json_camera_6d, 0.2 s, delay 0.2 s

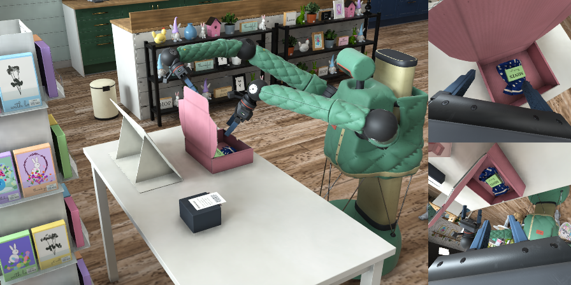R -90 -240 2167, 58 80 -16, 12 11 99, 40. L 62 -62 1959, -56 72 40, 10 -42 90, 101. Base. Camera 954, -2 -91 -42
{"right": {"position": [-0.090, -0.240, 2.167], "rotation": [-0.805, 0.593, 0.029, 0.119, 0.113, 0.986], "gripper": 0.040}, "left": {"position": [0.062, -0.062, 1.959], "rotation": [-0.820, -0.547, -0.166, 0.099, -0.422, 0.901], "gripper": 0.101}, "base": [0.000, 0.000, 0.000]}

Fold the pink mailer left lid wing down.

{"right": {"position": [-0.124, -0.251, 2.129], "rotation": [-0.461, 0.823, 0.333, 0.602, 0.014, 0.798], "gripper": 0.040}, "left": {"position": [0.083, -0.080, 1.863], "rotation": [-0.678, -0.713, 0.178, 0.572, -0.361, 0.736], "gripper": 0.101}, "base": [0.000, 0.000, 0.000]}
